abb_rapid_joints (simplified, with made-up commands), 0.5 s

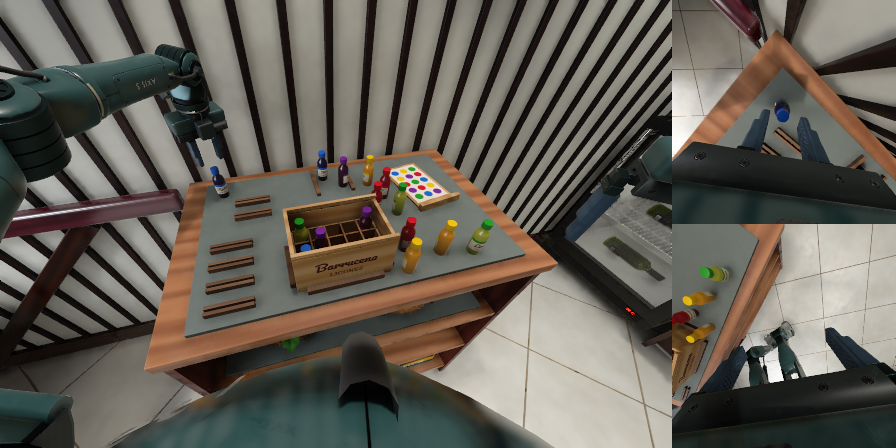R joints 135 77 -113 122 -71 103 -110, 335 -335 231, 0 0 -100, -43 -90 0, 110. L joints 100 30 -111 39 -80 81 -122, 650 374 134, 12 13 -98, 77 -64 0, 40. Torso joints 386. Base. Head 5 45. Camera 110 7 466, 70 6 -71, 9 -100 0
T_ROB_R: MoveAbsJ [135.4,77.3,-113.5,122.1,-70.8,102.8,-109.8], v10, fine, tool0;
T_ROB_R: g_MoveTo 110.0;
T_ROB_L: MoveAbsJ [99.8,29.5,-111.3,39.0,-80.3,80.8,-121.8], v10, fine, tool0;
T_ROB_L: g_MoveTo 39.6;
Set_torso [386.2];
Set_base [0.0,0.0,0.0];
Set_head [5.0,45.1];

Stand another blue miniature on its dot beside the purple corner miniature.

T_ROB_L: MoveAbsJ [96.6,29.9,-111.3,39.7,-80.9,77.4,-121.7], v80, fine, tool0;
T_ROB_L: g_MoveTo 27.5;
Set_base [-0.1,0.1,0.0];
Set_head [4.9,45.1];
